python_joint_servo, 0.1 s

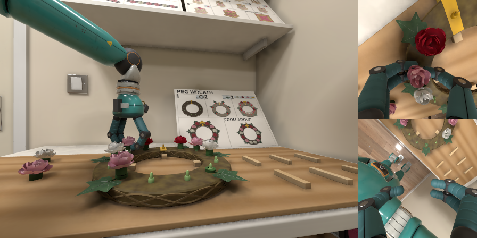R joints 158 74 -75 115 142 -106 129, 300 -143 1169, -1 1 -100, 70 -71 -1, 49, tips 0 -33 130, 12 32 131, -12 32 131. L joints 135 44 -106 82 -63 73 -67, 561 59 897, 0 0 -100, -57 -82 0, 8, tips 0 17 130, 12 -7 130, -12 -8 131. Torso joints 384. Base. Head -9 0. Camera 184 -15 980, 99 -16 0, -16 -99 0
right.servo_j([2.762, 1.300, -1.305, 2.002, 2.474, -1.848, 2.256])
right.gripper.move(0.049)
right.move_thumb(0.000, -0.033, 0.130)
right.move_index(0.012, 0.032, 0.131)
right.move_middle(-0.012, 0.032, 0.131)
left.servo_j([2.362, 0.776, -1.856, 1.428, -1.101, 1.268, -1.172])
left.gripper.move(0.008)
left.move_thumb(0.000, 0.017, 0.130)
left.move_index(0.012, -0.007, 0.130)
left.move_middle(-0.012, -0.008, 0.131)
torso.move(0.384)
base.move(0.000, 0.000, 0.000)
head.move(-0.164, -0.001)

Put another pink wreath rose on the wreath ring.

right.move_thumb(0.000, -0.034, 0.130)
right.move_middle(-0.012, 0.033, 0.132)
left.servo_j([2.358, 0.775, -1.857, 1.430, -1.104, 1.263, -1.170])
left.gripper.move(0.004)
left.move_thumb(0.000, 0.016, 0.129)
left.move_index(0.012, -0.006, 0.130)
left.move_middle(-0.012, -0.006, 0.130)
